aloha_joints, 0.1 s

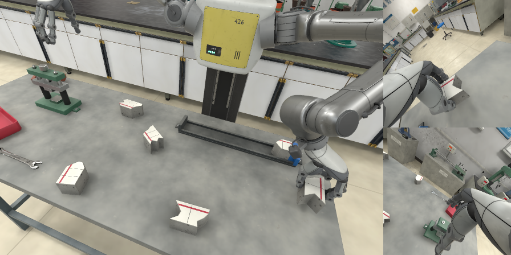R joints 16 142 -38 113 -32 28 162, 472 -482 284, 0 0 -100, 100 0 0, 104, tips 9 -10 133, 25 112 135, 7 113 135, -11 113 131. L joints 97 66 -110 95 -103 87 -46, 594 385 62, 0 0 -100, -8 -100 0, 43, tips 14 -21 134, 26 -80 135, 6 -81 135, -11 -43 65. Torso joints 623. Base. Camera 1003 157 520, -72 -22 -65, -35 93 7
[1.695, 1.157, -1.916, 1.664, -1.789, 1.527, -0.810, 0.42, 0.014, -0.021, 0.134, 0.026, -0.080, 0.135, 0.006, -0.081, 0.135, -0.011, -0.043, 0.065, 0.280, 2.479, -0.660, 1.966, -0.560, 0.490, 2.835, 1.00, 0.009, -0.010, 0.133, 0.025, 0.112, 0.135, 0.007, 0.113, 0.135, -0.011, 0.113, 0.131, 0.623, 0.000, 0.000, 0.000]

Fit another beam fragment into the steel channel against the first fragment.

[1.762, 1.188, -1.892, 1.673, -1.735, 1.608, -0.827, 0.28, 0.019, -0.065, 0.118, 0.023, -0.057, 0.129, 0.006, -0.057, 0.127, -0.011, -0.044, 0.062, 0.280, 2.478, -0.662, 1.967, -0.560, 0.489, 2.834, 1.00, 0.009, -0.010, 0.133, 0.025, 0.112, 0.135, 0.007, 0.113, 0.135, -0.011, 0.113, 0.131, 0.623, 0.000, 0.000, 0.000]
